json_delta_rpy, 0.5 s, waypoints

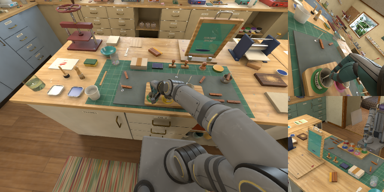R 384 151 95, 13 4 -99, 86 50 14, 0, tips 13 31 105, 14 43 105, 5 37 61. Base. Head 6 54. Camera 11 166 573, 58 6 -81, 10 -99 0

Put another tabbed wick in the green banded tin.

{"arm": {"position": {"x": -0.4, "y": -0.6, "z": 7.9}, "rotation": {"roll": -0.1, "pitch": 0.1, "yaw": 0.0}, "grip": 0.03, "thumb": {"thumb_x": -0.2, "thumb_y": -4.9, "thumb_z": 0.1}, "index": {"index_x": -0.9, "index_y": 5.9, "index_z": 0.7}, "middle": {"middle_x": -0.1, "middle_y": 0.5, "middle_z": 0.6}}, "base": {"forward": 0.0, "left": -0.1, "turn_left": 0.0}, "head": {"pan": -0.8, "tilt": -0.1}}
